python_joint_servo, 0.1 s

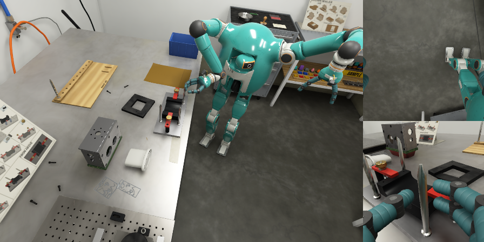R joints 118 31 -127 124 -139 108 67, 501 -183 1023, 86 -47 -18, -48 -88 -2, 22, tips 0 -20 146, 12 19 146, -12 19 147. L joints 2 129 17 94 -51 95 -75, 352 435 1193, 0 1 -100, 0 -100 -1, 126, tips 0 75 145, 12 -74 147, -12 -74 147. Torso joints 482. Base. Camera 1365 202 1804, -60 -28 -75, -50 86 8
right.servo_j([2.058, 0.544, -2.214, 2.164, -2.434, 1.890, 1.166])
right.gripper.move(0.022)
right.move_thumb(0.000, -0.020, 0.146)
right.move_index(0.012, 0.019, 0.146)
right.move_middle(-0.012, 0.019, 0.147)
left.servo_j([0.041, 2.255, 0.299, 1.642, -0.886, 1.650, -1.315])
left.gripper.move(0.126)
left.move_thumb(0.000, 0.075, 0.145)
left.move_index(0.012, -0.074, 0.147)
left.move_middle(-0.012, -0.074, 0.147)
torso.move(0.482)
base.move(0.000, 0.000, 0.000)

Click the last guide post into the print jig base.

right.servo_j([2.155, 0.505, -2.225, 2.223, -2.329, 1.886, 1.229])
right.move_index(0.012, 0.020, 0.146)
left.servo_j([0.052, 2.252, 0.298, 1.644, -0.888, 1.656, -1.311])
torso.move(0.481)
